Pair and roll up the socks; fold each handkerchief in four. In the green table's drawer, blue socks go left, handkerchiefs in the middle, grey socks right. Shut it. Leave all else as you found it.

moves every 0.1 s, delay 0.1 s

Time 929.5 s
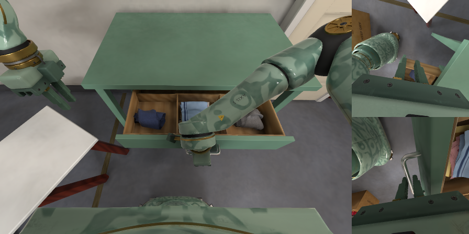C560 R525624285525597506502493600014e571536304 L423579305507599486501514599021e369533261 E500560

R501500524505500501500
R500500524505500501500
R500499524506500502500
R500499525508500502500
R500499525509500502500
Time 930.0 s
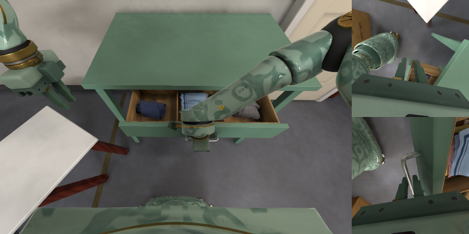C560 R525624298522596515502484599014e573533304 L423579305507599486501514599021e369533261 E500560

R500500524509499501500
R500500525509499501500
R500500524508500502500
R500499524508500502500
R500499524509499501500
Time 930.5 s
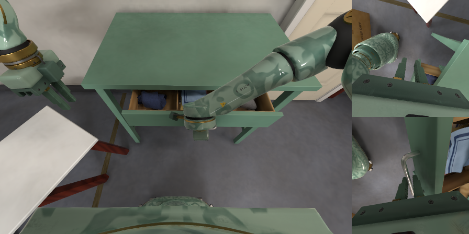C560 R525624311519593530502469595014e574532304 L423579305507599486501514599021e369533261 E500560

R500499524508499501500
R500499524506500502500
R500499524505500502500
R500499524505499501500
R500499523505499501500
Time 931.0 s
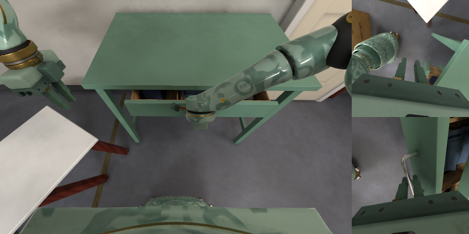C560 R525624324517589541502458591014e575532304 L423579305507599486501514599021e369533261 E500560

R500500522505499501500
R500500518504500501500
R500499513503500501500
R500499507
hold
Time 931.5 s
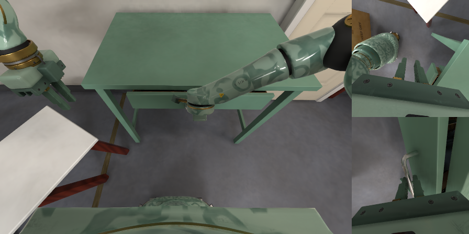C560 R525624334515587548501452588014e575533304 L423579305507599486501514599021e369533261 E500560

hold
hold
hold
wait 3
R500499501
R500499503
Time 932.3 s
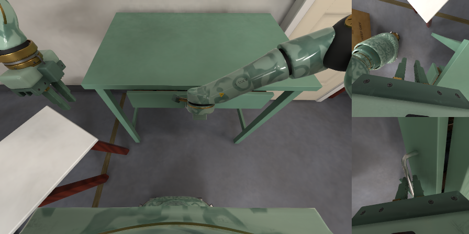C560 R525624334515587548501452588014e575533304 L423579305507599486501514599021e369533261 E500560

R500499505
R500499506
R500499507
R500499507
R500499505
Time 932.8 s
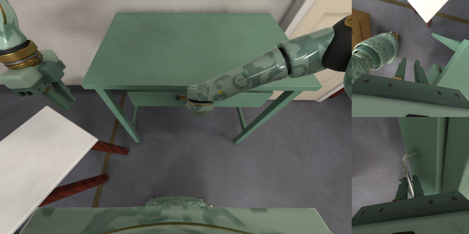C560 R525624337515587548501452588014e575533304 L423579305507599486501514599021e369533261 E500560

R500499504
hold
hold
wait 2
R500499503
R500499505
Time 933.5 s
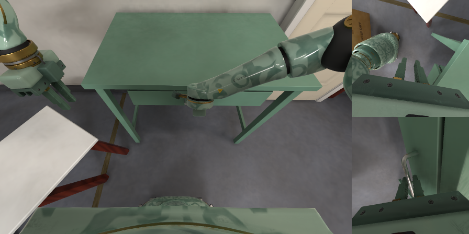C560 R525624338515587548501452588014e575534304 L423579305507599486501514599021e369533261 E500560

hold
R500499502
hold
hold
R500499502
R501499504
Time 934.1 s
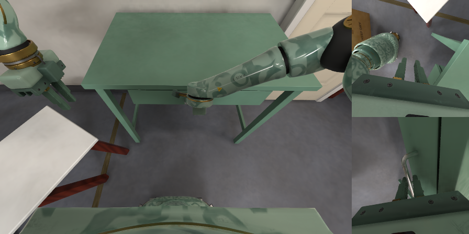C560 R525624339515587547501452588014e575534304 L423579305507599486501514599021e369533261 E500560

hold
hold
R500499504
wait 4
R500499501
R500499499501500500508
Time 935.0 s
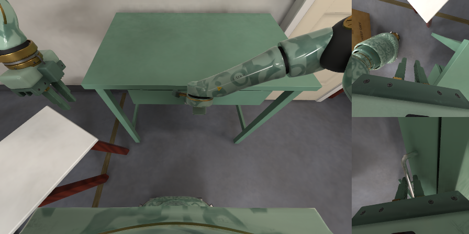C560 R525624339515587547501452588014e575534304 L423579305507599486501514599021e369533261 E500560

hold
R500499498
R500497497
R500495496
R499490494
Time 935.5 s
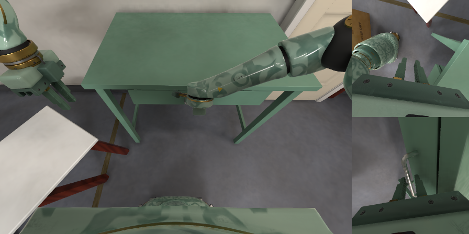C560 R525623338515587548501452588023e575533303 L423579305507599486501514599021e369533261 E500560

R498486492
R497484491
R496483489500500500504 L500499499500500500511
R497478485
R499474481499500500514 L500500500500500500513
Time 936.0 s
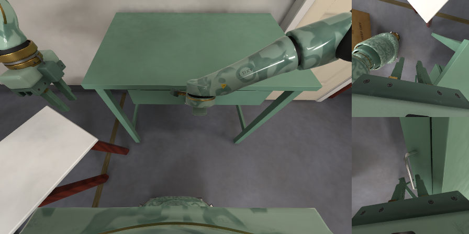C560 R524615334515587548501452587027e576528303 L423579305507599486501514599032e369533261 E500560

R503474477497500501500
R508475474495500501514 L500499499500500500513
R514477473495499501500
R518479474494499502512 L500499499500500500513
R520480476493500502500
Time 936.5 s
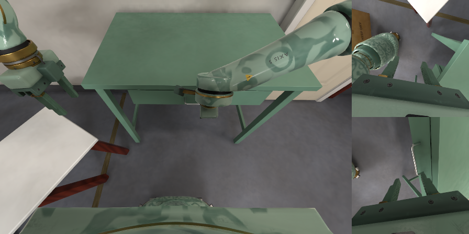C560 R529601320512590541501458591066e586516298 L423579305507599486501514599071e369533261 E500560

R520481479492500502513 L501500500500500500513
R521482480491499503500
R524484481490499503512 L500499499500500500513
R527484482489499503500 L500499499
R528484483489500503513 L500499500501500500513
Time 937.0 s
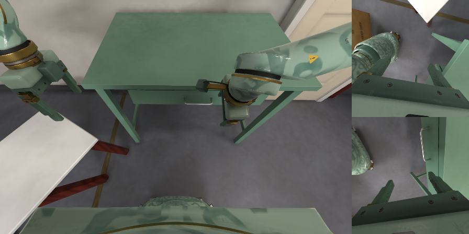C560 R541592309506596526502474597091e605512287 L423579305507599486501514599097e369533261 E500560

R531485484489500503500
R532487486489499503506
R527490489491499503500
R520493493494500502500 L500500499
R511496497
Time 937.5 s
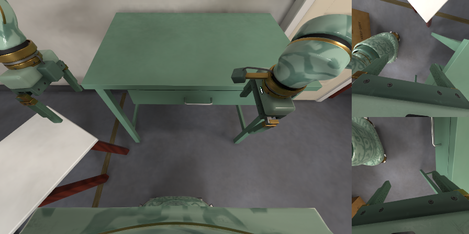C560 R555585303500600510502490599110e621513271 L423579305507599487501513599110e369533261 E500560

R504499499
hold
hold
hold
hold
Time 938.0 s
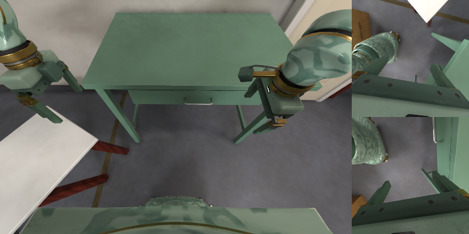C560 R556585302500600509502491600110e621513270 L423579305507599487501513599110e369533261 E500560

R500499500
hold
R500499500
hold
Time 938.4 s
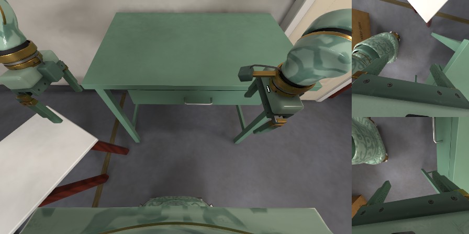C560 R556585303500600509502491600110e621513270 L423579305507599487501513599110e369533261 E500560

hold
hold
hold
hold
hold
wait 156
done
